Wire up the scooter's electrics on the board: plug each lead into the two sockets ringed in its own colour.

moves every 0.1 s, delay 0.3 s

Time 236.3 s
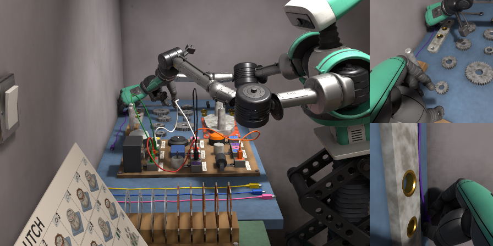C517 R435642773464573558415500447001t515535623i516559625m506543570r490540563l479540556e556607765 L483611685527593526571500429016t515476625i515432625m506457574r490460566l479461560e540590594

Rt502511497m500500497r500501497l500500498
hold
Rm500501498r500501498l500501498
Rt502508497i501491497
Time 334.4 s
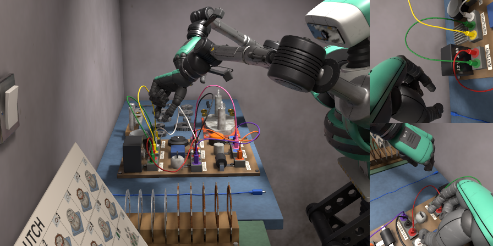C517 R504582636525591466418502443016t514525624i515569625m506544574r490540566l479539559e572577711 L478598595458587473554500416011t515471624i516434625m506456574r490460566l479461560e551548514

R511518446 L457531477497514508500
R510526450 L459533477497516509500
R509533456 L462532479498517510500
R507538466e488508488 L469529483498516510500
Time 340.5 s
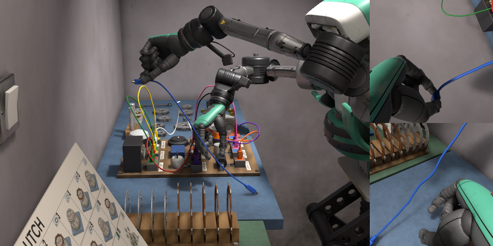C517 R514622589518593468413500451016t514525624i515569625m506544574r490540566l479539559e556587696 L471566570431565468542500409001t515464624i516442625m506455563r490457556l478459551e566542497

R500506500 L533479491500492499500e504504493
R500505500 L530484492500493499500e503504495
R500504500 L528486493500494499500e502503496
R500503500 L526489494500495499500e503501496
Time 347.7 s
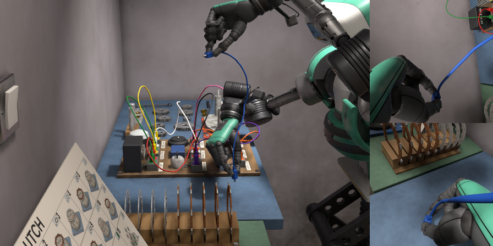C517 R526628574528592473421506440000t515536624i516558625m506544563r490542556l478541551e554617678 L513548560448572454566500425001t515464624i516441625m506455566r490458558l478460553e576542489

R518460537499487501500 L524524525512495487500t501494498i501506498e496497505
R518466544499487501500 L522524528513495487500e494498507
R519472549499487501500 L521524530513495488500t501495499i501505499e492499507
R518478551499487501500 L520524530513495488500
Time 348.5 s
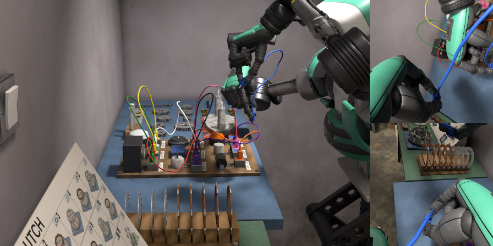C517 R540597600532593481446501416000t515536624i516558625m506544563r490542556l478541551e557606692 L534568579482596477576499435001t515465624i516441625m506455566r490458558l478460553e572542492

R514498557500491500500 L517521532514496490500e491501508
R509502559500495500500 L516521533515496490500e491501509
R504506559 L516521533515495490500t501494498i501507497
R497511558e546494523 L514521533515495490500t501495499i501505498m500500499l500499499
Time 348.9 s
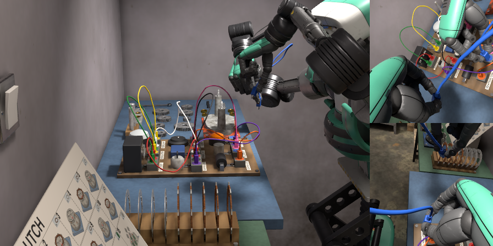C517 R548592625534593485462499407000t515536624i516558625m506544563r490542556l478541551e569606704 L543578594499600497581499441001t515465624i516441625m506455566r490458558l478460553e567542496

R490516556t502512496m500501500r500501499l500501499e543488520 L512522533515495491500t501494498i501506498
R484521554e539484517 L510523534515495491500i500505498
R481527549e527492509 L509524534515495491500t501493498i500506498
R479536541e518499504 L508524535515495491500t501492498i501508498r500499499
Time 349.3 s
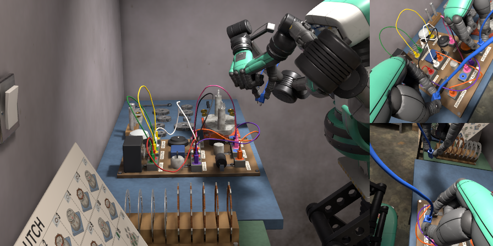C517 R549595648534593486465498407000t515536624i516558625m506544563r490542556l478541551e588606715 L550586608513598518584499446001t515465624i516442625m506455565r490458558l478459553e563543500

R479542531e513499503 L507523534515495492500t501490497i501509497m500500499r500499498l500500499
R481545520e509501501 L507523531515495493500t502489497i502510497m500500498
R485543511 L505520527513496494500t502488496i502512496
R488536504 L504515522511497495500
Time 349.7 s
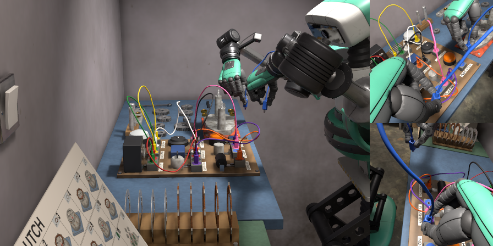C517 R542606666534593486465499406001t515536624i516558625m506545563r490543555l478542550e599603719 L554596623523590538588498452001t515464624i516442625m506455565r490458558l478459552e557545506

R491529501 L503512517508497497500
R494520500 L502509512506497498500t501490497i501510497r500499499l501499499
R496513499 L501506508504498499500t501494498i501506498
Lt501496499i501505498m500500501r500500501l501500500
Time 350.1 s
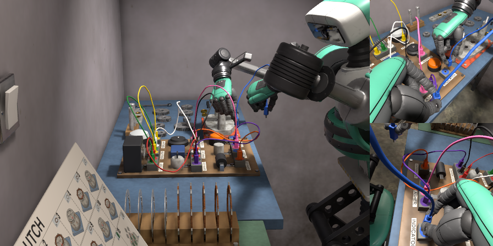C517 R537621670535593486465499406001t515536624i516558625m506545563r490543555l478542550e602605718 L556602633527581552590498456000t515464624i516442625m507455563r490457556l478459552e550550514

L500500501501500500500m500500502l500501502
Lr500501502
Lm500500502
hold
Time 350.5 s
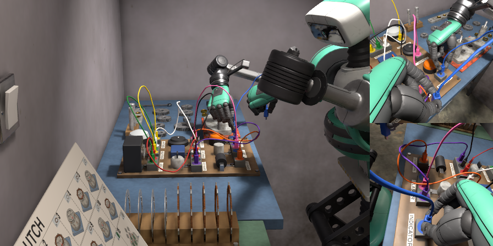C517 R535627670534593487465499406001t515536624i516558625m506545563r490543555l478542550e601607717 L557605637528577557591499458001t515465624i516442625m507455564r490457557l478458551e547554517

hold
R500502500
R499504500499500501500
R499505500
R500504500
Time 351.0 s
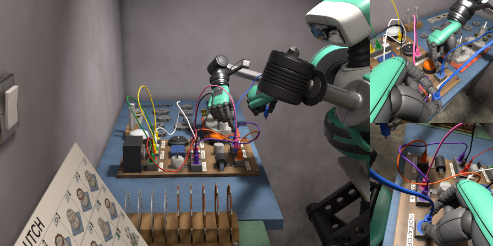C517 R535627670534593487465500406001t515536624i516558625m506545563r490543555l478542550e601607717 L557605637528577558591499458001t515465624i516442625m507455566r490458558l478459553e547554517

R501505500
R501506500
R500505500
hold
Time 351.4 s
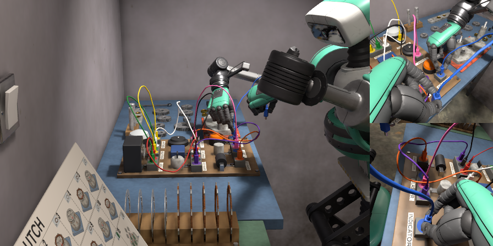C517 R535629670534593486465498406001t515536624i516558625m506545563r490543555l478542550e602608717 L557605637528577558591499458001t515465624i516442625m507455566r490458558l478459553e547554517

hold
hold
R501506501t502519493i504481492m500500501r500500501l501500501
R501511501501499500500t503527489i505473487
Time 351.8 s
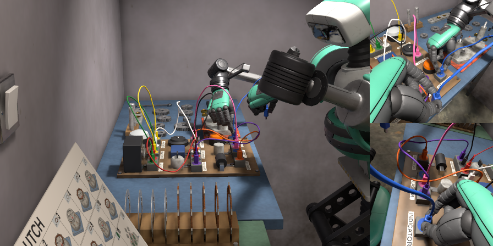C517 R534630670533593486465498406000t516536624i516558625m506545563r490543555l478542550e602609717 L557605637528577558591499458001t515465624i516442625m507455566r490458558l478459553e547554517

R501512500501492500500t503527488i504473486
R500511499501485500500i502472486m500500499
R499511499501480500500i504472486r499500499
R499512499500479500500t503527488e479504494
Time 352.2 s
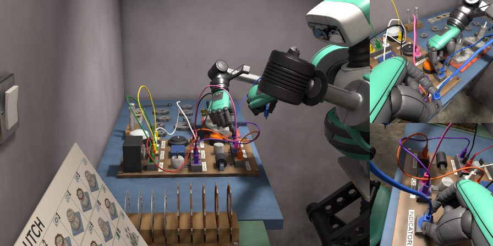C517 R535631670533593486465498406000t516537624i520557625m506545564r490543556l478542551e602609717 L557605637528577558591499458001t515465624i516442625m507455566r490458558l478459553e547554517

R500513499500479499500e481500495
R500514500501481499500e484499496
R501512500501487500500e490500497
Re498501499
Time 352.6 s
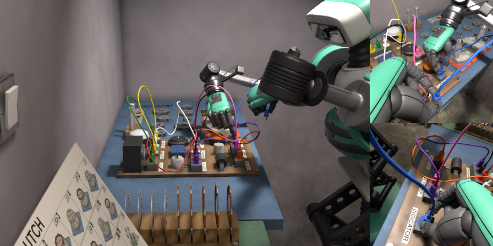C517 R534632670535594495492498400000t519537624i517557625m506545563r490543556l478542551e594611715 L557605637528577558591499458001t515465624i516442625m507455566r490458558l478459553e547554517

Lt500494498i500504499
hold
hold
hold
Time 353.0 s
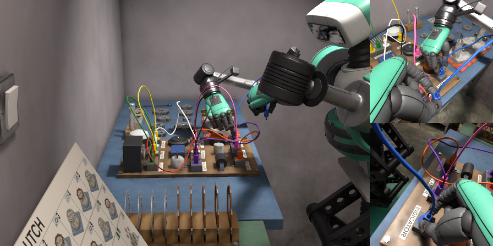C517 R534633669535594501506499400000t521537624i517557625m506545563r490543556l478542551e589610713 L557605636528577558591499458001t515465624i516442625m507455566r490458558l478459553e547554517

R501507501t498521491i503479491
R500503500500500500500t499507498i501493498e502495503
R501502500t500499500i499500500
R501499501t499499500i499501500
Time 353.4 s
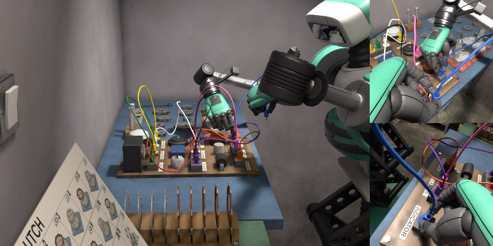C517 R534633669535594501506499400000t521537624i517557625m506545563r490543556l478542551e589610713 L557605636528577558591499458001t515464624i516441625m507455566r490458558l478459553e547554517

R499492505t499499500i499502500 L497498500
R496483509t499498500 L492496499
R493473513t499495500i499503499m500500502r500499501l500499501 L486495498
R492466516500501501500t497495500i499502499r501497503l500500503 L482494498e504497495
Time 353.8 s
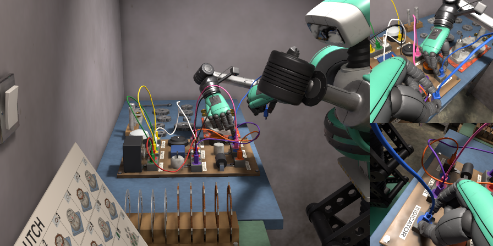C517 R534633670535594501506499400002t521535624i517560626m506545563r490543556l478542551e589609714 L557605637528577558591499458001t515464624i516441625m507455566r490458558l478459553e547554517

R494465515500505506500t496496500m500499507r500498506l500499504 L480496498e503499495
R498469512500510510500t496498500m500497506r500499504 L480499498e502500495
R501473510501512513500m500499506r500500503l501497504 L481503498
R502475509501513513500t498499500m500500505r500500502l501498503 L482506498
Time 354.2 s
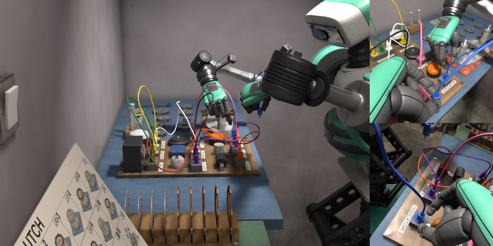C517 R531622675534594500505498400009t519530624i516564625m506545565r490540558l478542553e586606714 L551603636528577558591499458001t515464624i516441625m507455566r490458558l478459553e548554515

R502478507502513513500m500501504r500500502l501499503 L483510498
R501480505502512513500r500500502e531476511 L484514498
R502483503503512513500r500500502e526491506 L485520498
R503485502503512512500r500500502l500500501e515516499 L486525499
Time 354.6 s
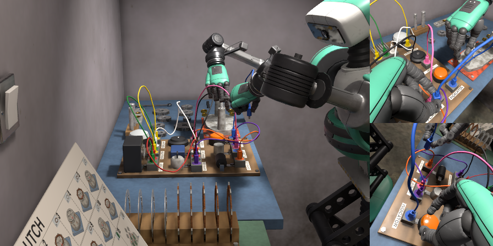C517 R531612678519598498491499400010t516529624i515566625m506543572r490540562l479539557e594598719 L544604636528577558591499458001t515464624i516441625m507455566r490458558l478459553e548555513

R503489502504512512500e508529495 L489529499
R502492502504511511500 L492530500
R502496501504509509500 L495530499
R502496500503507507500 L497526499
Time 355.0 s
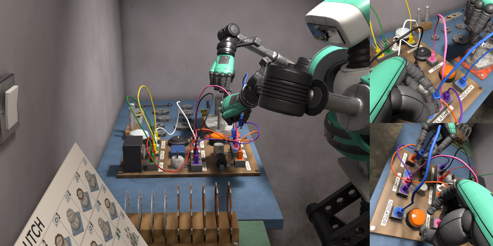C517 R531604680499600501472500404011t515529624i515566625m506543574r490540565l479539559e605595721 L537613635528577558591499458001t515464624i516441625m507455566r490458558l478459553e546560513

R501498500502505505500 L499521499e497512502
R501500500501504503500 L500515500e498507502
L500508500e499503501
Le499504500
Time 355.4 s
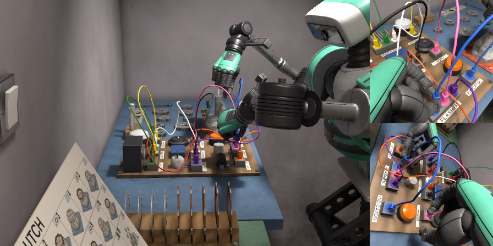C517 R531602681487599506461501408011t515529624i515566625m506543574r490540566l479539560e606605719 L535624635528577558591499458001t515464624i516441625m507455566r490458558l478459553e544568513

hold
hold
hold
hold
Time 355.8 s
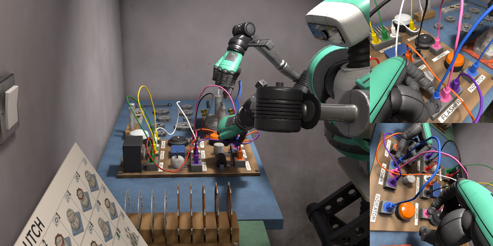C517 R531603681485599507458500409011t515529624i515566625m506543574r490540566l479539560e607607718 L535627635528577558591499458001t515464624i516441625m507455566r490458558l478459553e543570514

L501500500503500501500
L501501499506500502500
L501502498
L500502499t500496499i501506498
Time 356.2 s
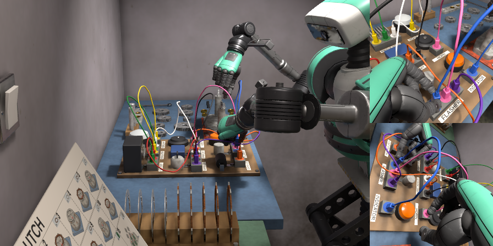C517 R531602681485599507458500409011t515529624i515566625m506543574r490540566l479539560e607607719 L535627635528577558591499458001t515464624i516441625m507455566r490458558l478459553e543570514

L500503500501500500500
L501505500
L501506500
L500506500
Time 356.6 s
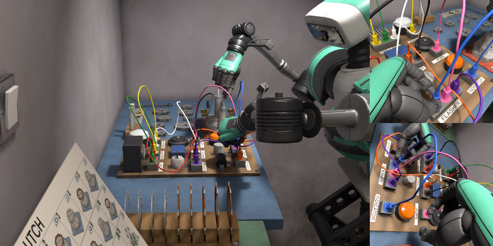C517 R531603680485599507459500409011t515529624i515566625m506543574r490540566l479539560e607607719 L535628635526574562591503458001t515464624i516441625m507455566r490458558l478459553e543575511

L500505500
Lt500493498
Lt500492498i501507498m500500499
Lt500491497i501508497m500500498r500500499l501500499
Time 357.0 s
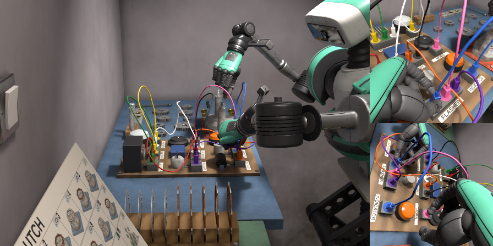C517 R531602680485599507459500409011t515529624i515566625m506543574r490540566l479539560e607607719 L535630635527573562591503458001t516465624i516442625m507455566r490458558l478459553e543577511

Lt500490497i501509497r499499498
Lt500489497i501510497m500500498
L501505500500500499500t501481493i503518493m500500499
L501510500500500498500t503473488i505526488
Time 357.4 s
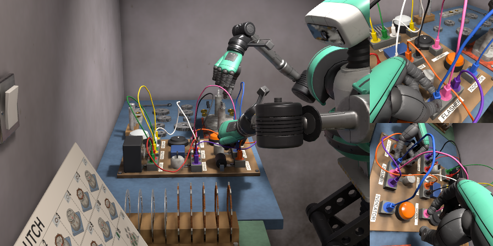C517 R531603681485599507459500409011t515529624i515566625m506543574r490540566l479539560e607607719 L535630635526573562591503458001t516464624i516442625m507455564r490458558l478459552e543578511

L500513501500505498500t503472487i505526487
L500513501499513499500l500499499e499485506
L500513501498519499500e499467513
L500511503499521499500e499451527
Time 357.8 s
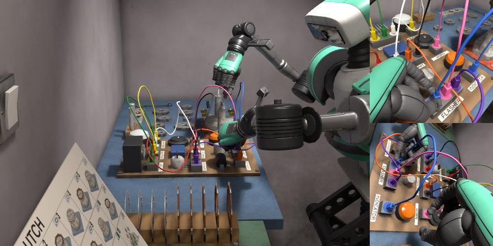C517 R531602680485599507459500409011t515529624i515566625m506543574r490540566l479539560e607607719 L536631635528573563591502458000t517463624i516442625m507455563r489457557l479459552e543579511

R500500501 L502512504499521499500e503435547
L500512504499520500500e509433563
L500511502498516500500e510454553
hold
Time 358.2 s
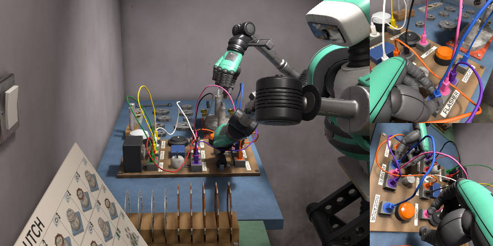C517 R531602680485599507459500409011t515529624i515566625m506543574r490540566l479539560e607607718 L535632635541572556580502440000t519462623i517442625m507455563r489457556l478458551e543566516

hold
L503510500498501500500
L503510501
hold
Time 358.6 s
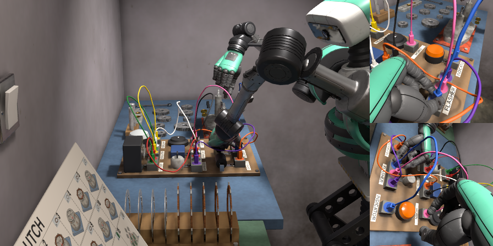C517 R531602681485599507459500409011t515529624i515566625m506543574r490540566l479539560e607607718 L535633635551572547566503425000t522463624i517443624m507455563r489457556l478458551e547547533

L503509501t497481493i503519493
L502506500499500500500t499494498i501506498
L501503500500500500500t500501500i499500500
L502501501t499501500i499499500e498505495
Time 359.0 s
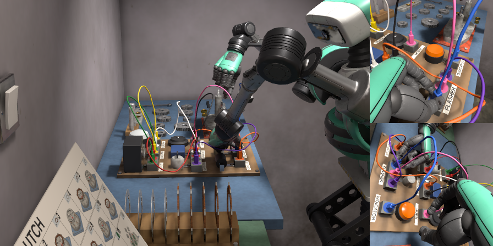C517 R531602680485599507459500409011t515529624i515566625m506543574r490540566l479539560e607607718 L534633635551572547566503425000t522463624i517443624m507455563r489457556l478458551e547546534

L502497501t498502500i499499500e500501495
L503487499t499502500i500498500e505492494
L504475496t500503500i500497500e510484492
L506464491500499500500t500502500i500498499e518475488
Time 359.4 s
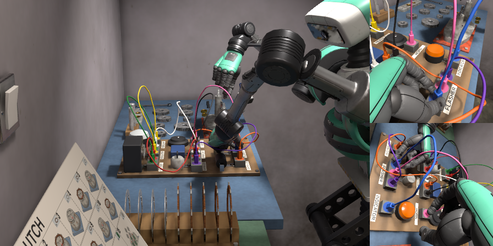C517 R531603681485599507458500409011t515529624i515566625m506543574r490540566l479539560e607607719 L534633635550572547566503425002t523465624i517441625m507455563r489457556l478458551e547547533

L507459486t500502500m500500501e526466487
L505457477499497500500t497503500i499500500m500501504r500502503l500502503
L501457468499496500500t495503501i499500501m500500506r500501503l500501503e539463480
L496463459498496500500t495502501i499499501m500501504r500502507l501502506e538473471
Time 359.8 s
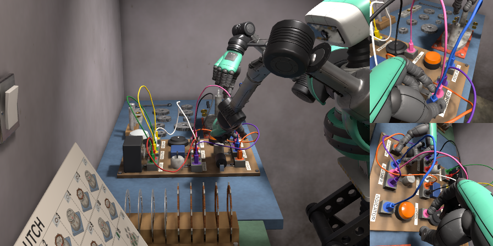C517 R531603681485599507459500409011t515529624i515566625m506543574r490540566l479539560e607607719 L536623632550573547567503425007t522468624i516436625m507455563r489457556l478458551e551542529

R500500499501500500500 L489471454498496500500t496501500m500500502l501500503e532485467
L480483452498496500500m500500502r500500504l500500503e522497467
R498499501 L472493454498496500500i500499500r500500502l500500502e511508467
R493499505 L465503458498496500500t499501500m499500502r500500502e498518470
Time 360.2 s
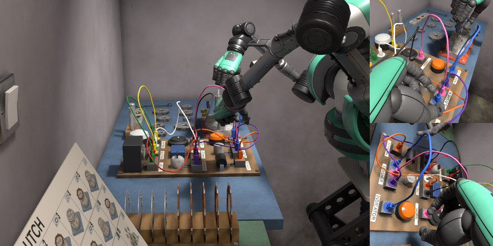C517 R531602681485599507459500409011t515529624i515566625m506543574r490540566l479539560e607607718 L536607619547574549570502429010t517471625i515436625m507456569r490459562l478460556e565528520

R487498510 L460511463498495500500m499500502e490523475
R481496515 L460518472498495500500m500500502l501500501e484523486
R478496517 L463521481498496500500m500500502e482520496
R479496516 L470519489499497500500m500500502l501501501
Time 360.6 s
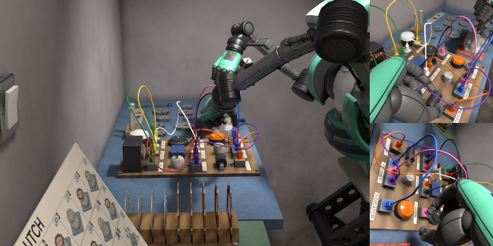C517 R529602682485599508459501409011t515529624i515566625m506543574r490540566l479539560e606606719 L525605602544575550575501433011t516471624i515435625m506456571r490459565l478460558e571530507

R484497513 L476516493499498500500m500500502
R489497509 L483512496499498500500
R493497506 L489508498
R496498503 L495504499
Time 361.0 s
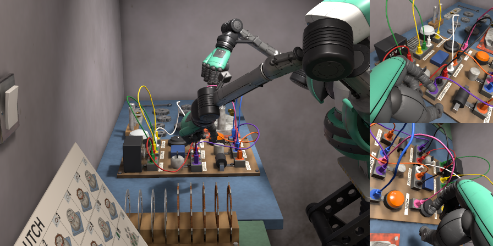C517 R522601687485599508459501409011t515529624i515566625m506543574r490540566l479539560e605596721 L512612595542575551578499437011t515472624i516434625m506456573r490459566l479460559e564538503

hold
R500500500
L500499500
hold
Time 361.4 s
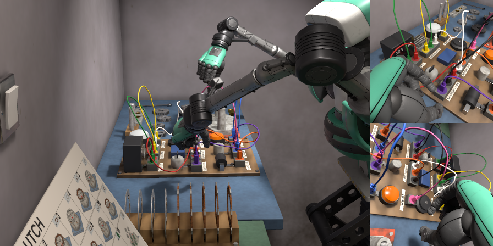C517 R518600690485599508458501409011t515529624i515566625m506543574r490540566l479539560e605590722 L506616594541576551579499438011t515472624i516434625m506456574r490459566l479461559e561541505

hold
hold
R500500499
hold
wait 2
